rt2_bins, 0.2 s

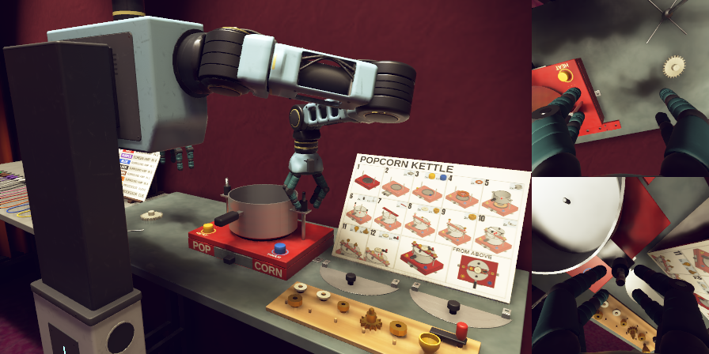R 390 -211 985, 0 0 -100, 70 -71 0, 34, tips 19 -25 131, 19 25 131, -19 24 131, -19 -24 131. L 347 225 1049, 0 0 -100, 26 97 0, 100, tips 18 58 131, 19 -58 131, -19 -59 131, -19 58 131. Base. Camera -460 -686 1301, 79 56 -25, 57 -82 -1

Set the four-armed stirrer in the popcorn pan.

0 124 125 150 128 128 128 178 128 128 128 128 128 128 128 128 128 128 128 128 122 155 122 128 128 128 67 128 123 128 128 133 128 128 133 128 128 123 128 128 128 128
